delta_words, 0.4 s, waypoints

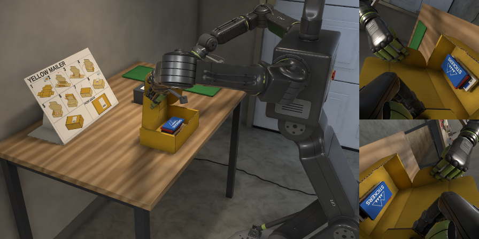R -4 667 1515, -49 85 19, -42 -4 -90, 0, tips 15 30 124, 21 44 123, 5 45 124, -13 47 122, -27 49 109. L -87 667 1338, -46 85 27, -43 5 -90, 0, tips 16 -30 123, 20 -44 123, 4 -44 124, -13 -47 122, -27 -49 109. Base. Camera 1655, 1 48 88, 100 -1 0

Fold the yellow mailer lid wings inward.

R left 1 tipaway 0t502516495i499494497m500497498r500501500l500500500 L left 1 away 1 open 1t501486497i500506498m500502498r500499500l500499500 B500500500
